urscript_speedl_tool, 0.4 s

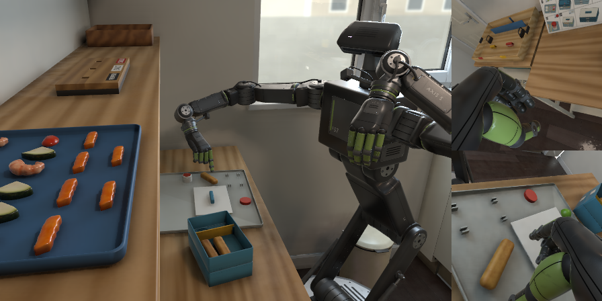R -90 661 1382, 0 100 0, 64 0 -77, 71, tips 15 -12 123, 15 104 124, 6 44 74, -10 40 66, -22 39 60. L 313 367 813, 1 100 0, 63 -1 78, 18, tips 15 -30 125, 21 -63 125, 5 -63 125, -12 -63 122, -27 -66 109. Base. Camera 740, 0 40 92, 100 0 0

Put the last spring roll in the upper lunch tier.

speedl(in_tool([0.018, 0.008, 0.025, 0.00, -0.02, 0.02]), a=5) # right
rq_move(67) # right
set_thumb([0.000, 0.000, 0.000]) # right
set_index([0.000, 0.000, 0.000]) # right
set_middle([0.000, 0.000, 0.000]) # right
set_ring([0.000, 0.000, 0.000]) # right
set_little([0.000, 0.000, 0.000]) # right
speedl(in_tool([0.000, 0.001, 0.000, 0.00, 0.00, 0.00]), a=5) # left
rq_move(206) # left
set_thumb([0.000, 0.000, 0.000]) # left
set_index([0.000, 0.000, 0.000]) # left
set_middle([0.000, 0.000, 0.000]) # left
set_ring([0.000, 0.000, 0.000]) # left
set_little([0.000, 0.000, 0.000]) # left
set_base([0.000, 0.000, 0.000])
